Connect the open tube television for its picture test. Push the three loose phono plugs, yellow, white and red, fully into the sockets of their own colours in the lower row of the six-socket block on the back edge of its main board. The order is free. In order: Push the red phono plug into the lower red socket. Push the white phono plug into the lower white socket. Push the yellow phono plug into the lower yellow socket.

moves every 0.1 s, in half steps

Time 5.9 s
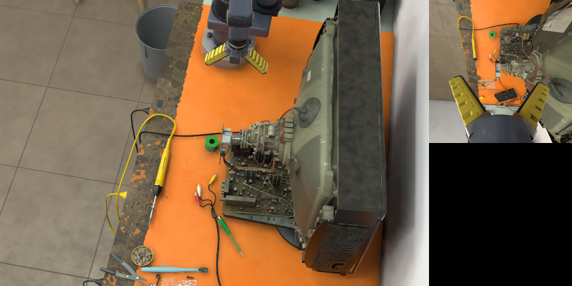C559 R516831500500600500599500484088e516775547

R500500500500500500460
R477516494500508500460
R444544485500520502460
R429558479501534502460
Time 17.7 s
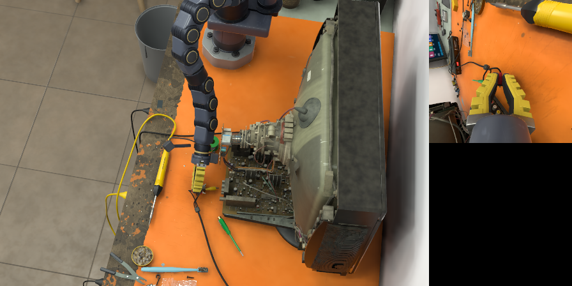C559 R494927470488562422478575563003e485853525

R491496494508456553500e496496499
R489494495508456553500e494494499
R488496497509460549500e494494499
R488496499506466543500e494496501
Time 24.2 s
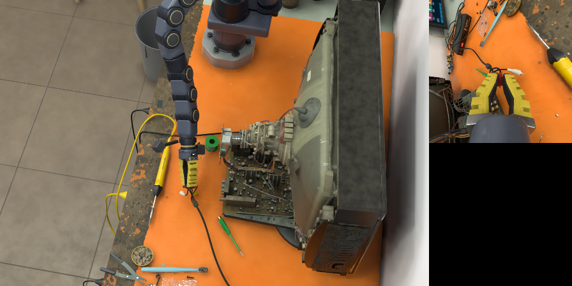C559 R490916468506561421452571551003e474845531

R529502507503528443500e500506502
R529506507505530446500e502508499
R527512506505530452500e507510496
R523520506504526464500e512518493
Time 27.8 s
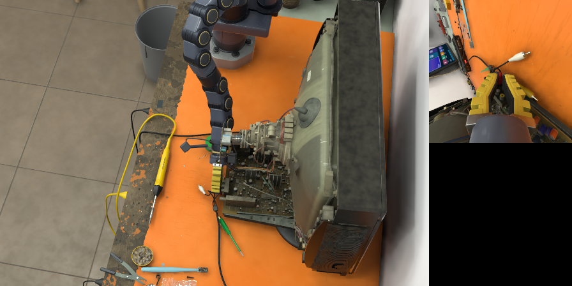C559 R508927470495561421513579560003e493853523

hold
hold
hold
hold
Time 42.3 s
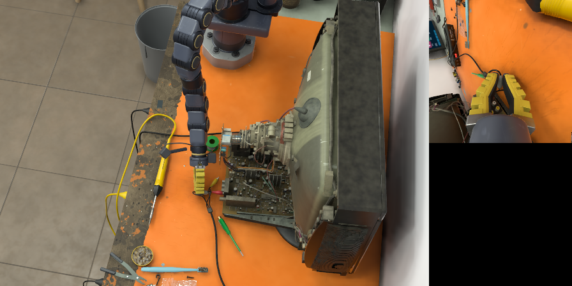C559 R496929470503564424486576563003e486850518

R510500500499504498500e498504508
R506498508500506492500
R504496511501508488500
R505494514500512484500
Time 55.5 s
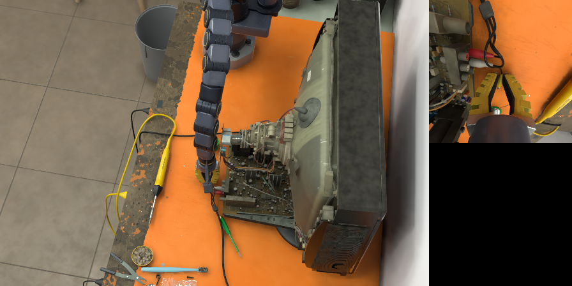C559 R502932480505600494400505503004e504841508

hold
hold
hold
hold
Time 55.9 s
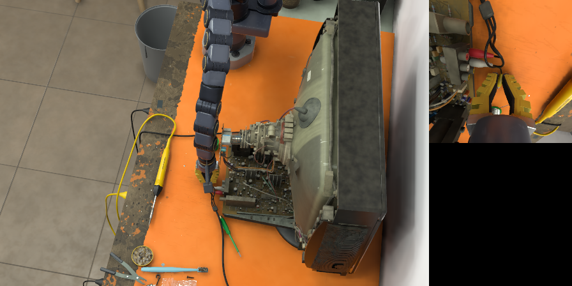C559 R502932480505600494400505503003e504841508

R500502500500500500510
R500502500500500500506
hold
hold
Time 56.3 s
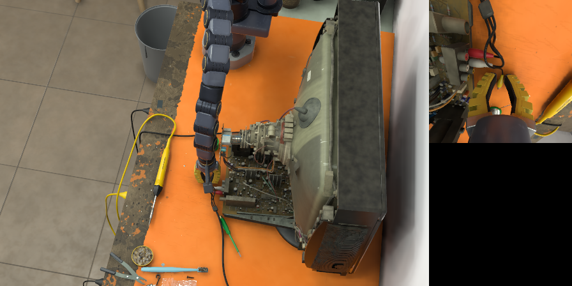C559 R502932480505600494400505503015e504841508

hold
hold
R500500498504500499500
R502500499515496497500
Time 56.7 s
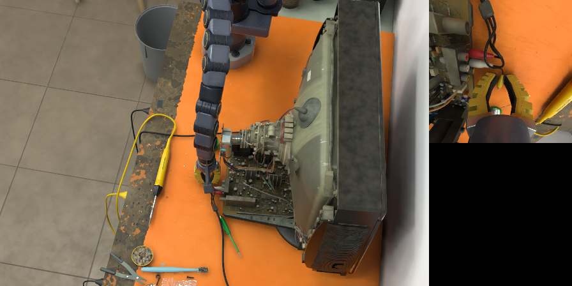C559 R502932480505600495400505503014e504841507

R500502498521494497500
R498504500519496496500
R498504500515498499500
R498500500508500500500
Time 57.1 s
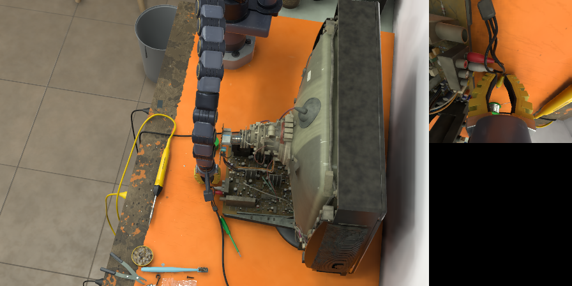C559 R502933480506599509400506501014e501845505

hold
R500502502502500499500
hold
hold
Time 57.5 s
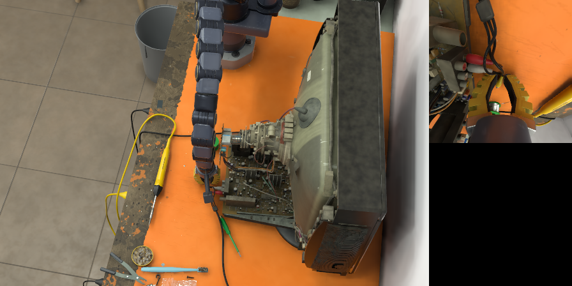C559 R502933480507599511400507501014e500846505

hold
R500500500500500500486
hold
hold
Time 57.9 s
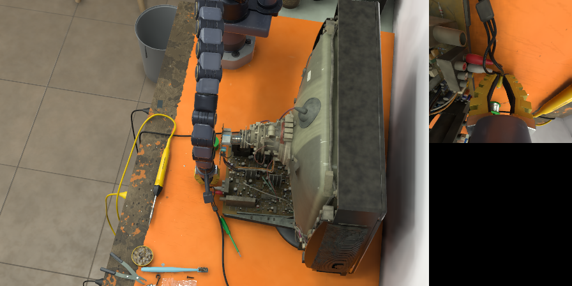C559 R502933479507599511400507501006e500846505

hold
hold
hold
hold
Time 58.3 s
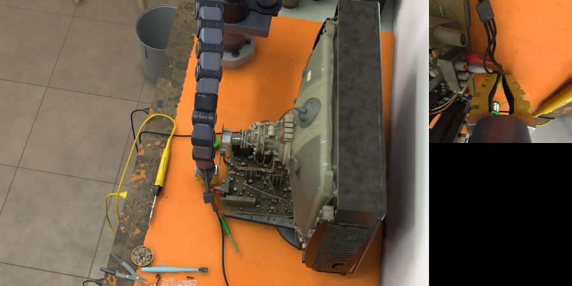C559 R502933479507599511400507501003e500845505

hold
R500500500
R500498500
R500492500
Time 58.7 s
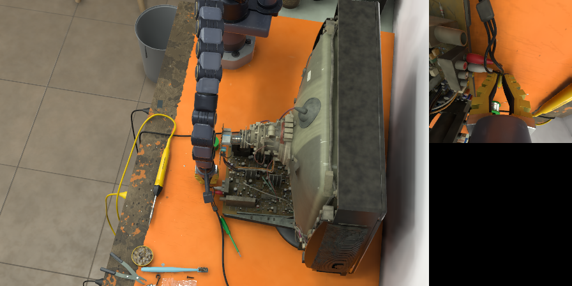C559 R502932480507599511400507501002e500845505

R500486500499500498500
R496484501496506483500
R494484501494514466500
R492486500489518458500
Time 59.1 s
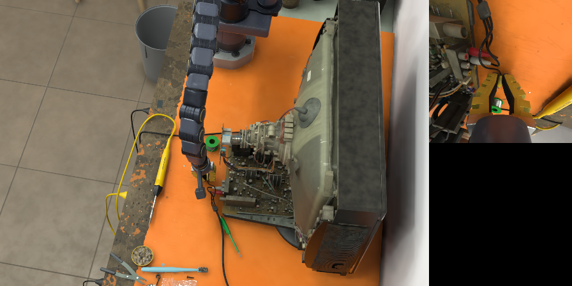C559 R501929480524597507403523507002e494843506

R495488497483520457500
R494492499479524460500
R496494501478526462500
R494494499475530465500
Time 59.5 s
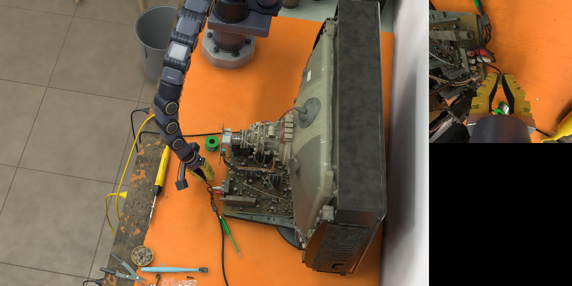C559 R500927480551585486417553518002e481843510

R496496501474532469500
R496498499473534473500
R498498501475536476500
R498498500476538480500
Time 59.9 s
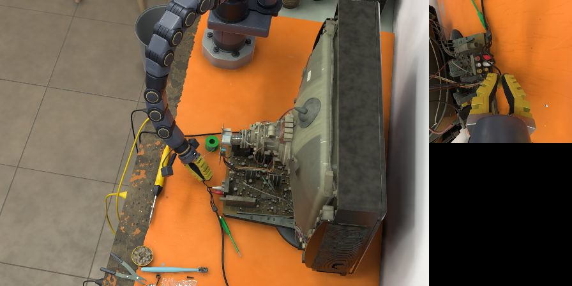C559 R499926479558568456436572526002e470847519

R500500500477542484500e475530554
R498500500480546487500e484530552
R498500500486546489500e492530552
R499500498492548490500e501528549
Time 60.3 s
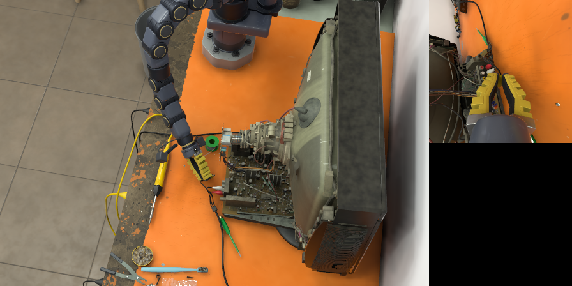C559 R499926479545556430454581535002e466854530

R500500498498550491500e510526545
R501500496504550493500e518518537
R503500497511548490500e524508520
R503502497519544488500e528490494
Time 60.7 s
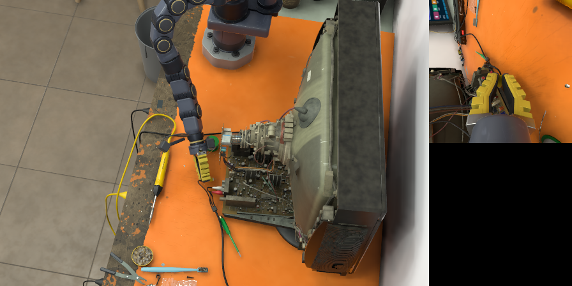C559 R499926478521557421476582552002e469857538

R507504497526538486500e534474471
R509506496524528487500e536470461
R510506492517520490500e534474461
R508504492512512493500e525482471
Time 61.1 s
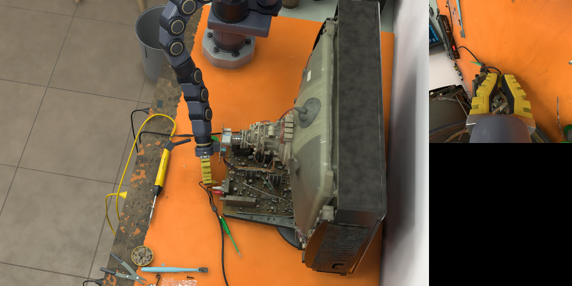C559 R501928477512568427494574567002e476852531

Re514488483
R500500498502502499500
hold
hold
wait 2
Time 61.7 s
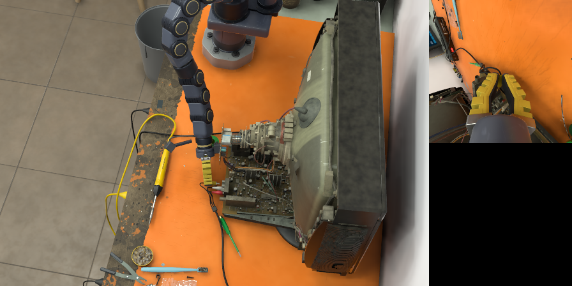C559 R502928477512569428496572569002e478851529

R502498499501508496500
R502498499500514490500
R502498499500512492500
R502498499501506496500
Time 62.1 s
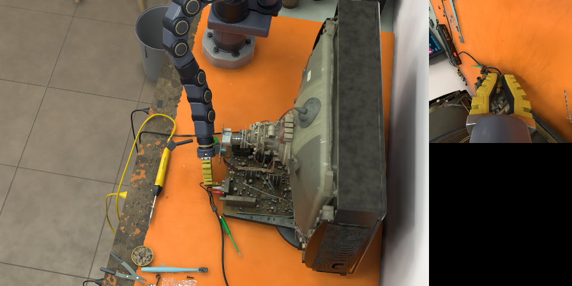C559 R502927477510569428505572569002e479851529

hold
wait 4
R502500500
R504500501
R508500500
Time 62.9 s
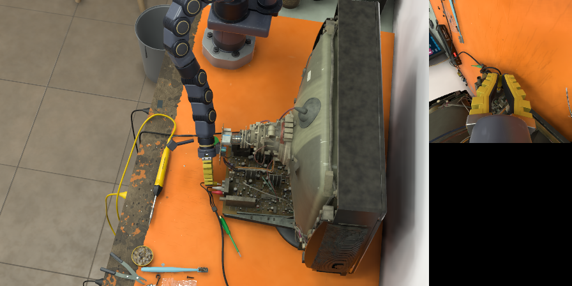C559 R503927477510569428505572569002e479851529

R511500498
R511500498
R509500498
R509500498
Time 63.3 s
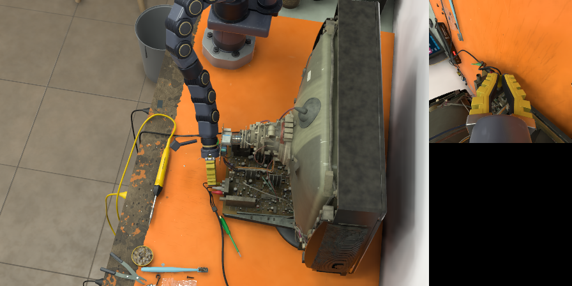C559 R505927476510569428505572570002e481851528

R509500498
R508500500
R508500500
R511500498
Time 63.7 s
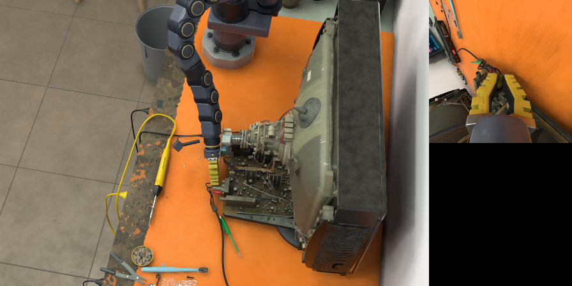C559 R507927476510569428505572570002e483851527

R513500499
R515500497
R519500498
hold
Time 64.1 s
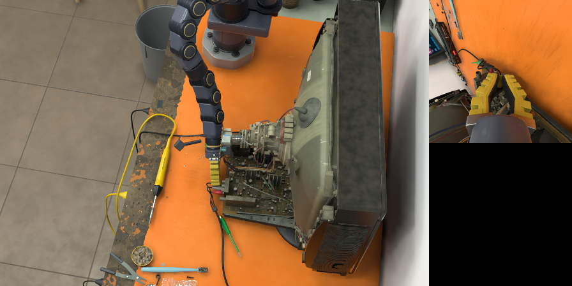C559 R507927476508569428506572569003e484850527

hold
R509500498
R500500500
R498500500
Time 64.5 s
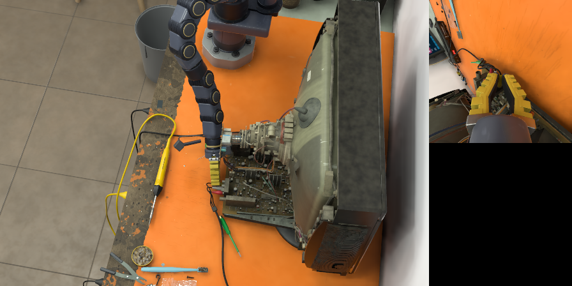C559 R507927476509569428505572569002e483851527

R496500499
hold
hold
R498500500500502500500
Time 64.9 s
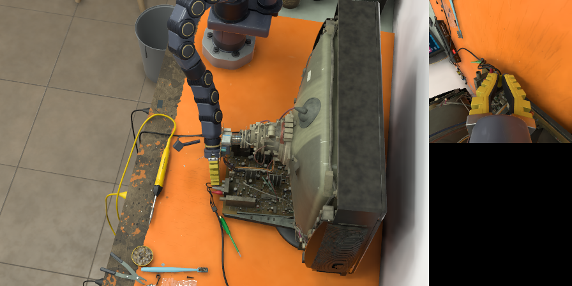C559 R507927476510569428505572569002e483851527

hold
hold
hold
R496500499
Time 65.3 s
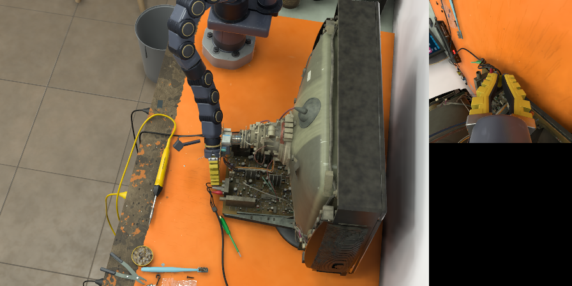C559 R507927476510569428506572570002e483850527

hold
R494500499
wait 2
R494502501500502500516
hold
R498500500500500500500
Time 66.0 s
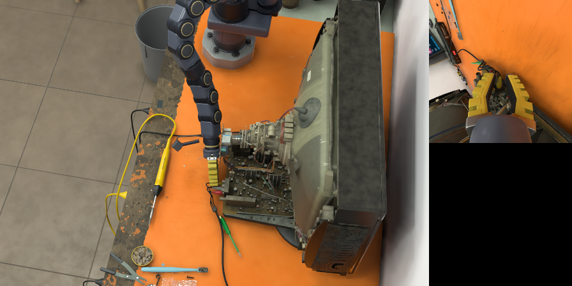C559 R506927476509569428506572570025e482851528

hold
R497496503498498500500
R494492509499496496500
R481490510500492492500e464496522
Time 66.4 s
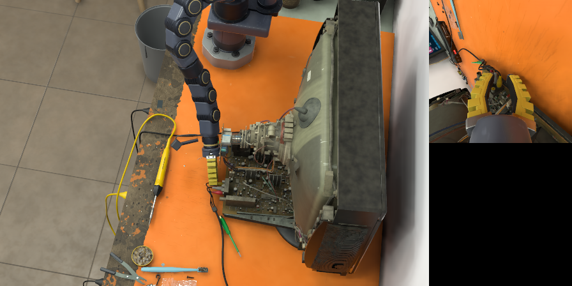C559 R505927477511568428506572569024e480851529

R465492508498488489500e450500529
R454494512499488487500e444502536
R452492513498488489500e449500535
R455486516506492491500e458480521
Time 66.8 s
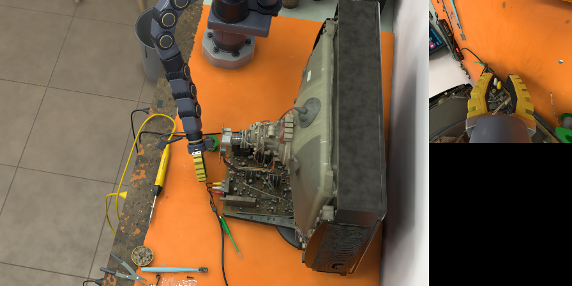C559 R497925479523566429506572569024e469851536

R455474516515496495500e472452506
R453464516521498497500e482434498
R458456515521500499500e494428490
R469452511516500500500e508424483
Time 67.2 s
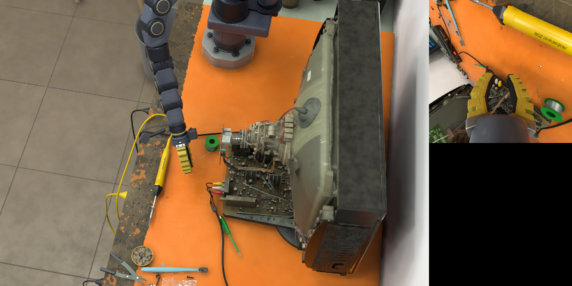C559 R487918483526574438506563578024e465838536

R478450507515500499500e522424476
R484462508513502497500
R490480506
hold
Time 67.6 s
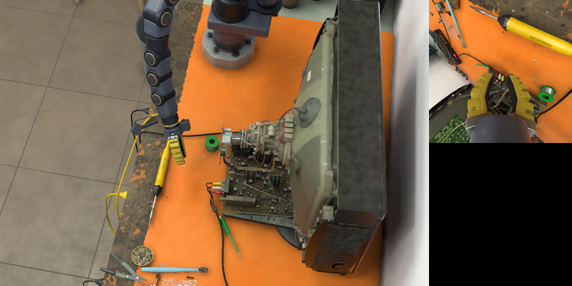C559 R483910484526579445507556583024e469826533

hold
hold
hold
hold
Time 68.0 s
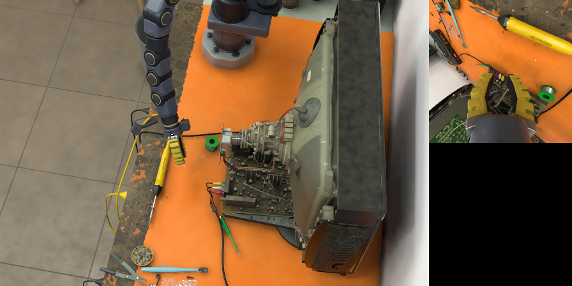C559 R483910484526579444507556583024e469826533

hold
hold
hold
